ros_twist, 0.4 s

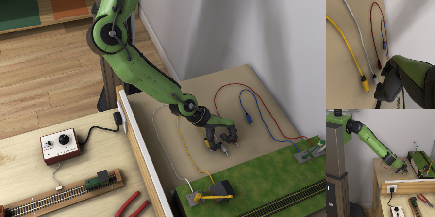R 390 -544 21, 45 -56 -70, 78 63 0, 13, tips 17 27 106, 18 67 107, 6 43 74, -10 40 67. Base. Camera 198 -984 841, -3 56 -83, 98 16 7

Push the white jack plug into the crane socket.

twist: {linear: {x: -0.001, y: 0.004, z: -0.042}, angular: {x: 0.01, y: -0.06, z: -0.07}}
gripper: {position: 0.013}
thumb: {thumb_x: 0.000, thumb_y: 0.000, thumb_z: 0.000}
index: {index_x: 0.000, index_y: 0.000, index_z: 0.000}
middle: {middle_x: 0.000, middle_y: 0.000, middle_z: 0.000}
ring: {ring_x: 0.000, ring_y: 0.000, ring_z: 0.000}
cmd_vel: {linear: {x: 0.000, y: 0.000}, angular: {z: 0.000}}
